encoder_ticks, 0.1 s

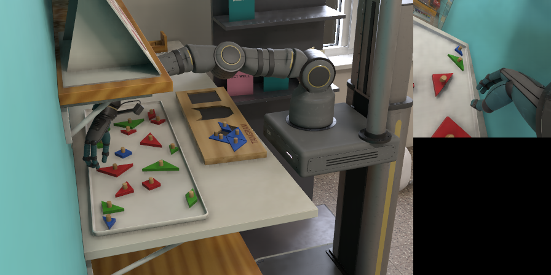R joints 10 72 38 30 -8 54 -48, 699 88 71, 3 3 -100, 71 71 4, 23, tips 13 22 104, 20 57 105, 6 57 105. Torso joints 510. Base. Camera 749 1346 736, -23 -87 -44, -96 27 -3
2165,2872,2484,2394,1952,2658,1505,23,13,22,104,20,57,105,6,57,105,510,0,0,2048

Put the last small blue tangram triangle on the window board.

2164,2872,2483,2392,1952,2658,1506,23,13,22,105,20,58,105,6,57,105,510,0,12,2048
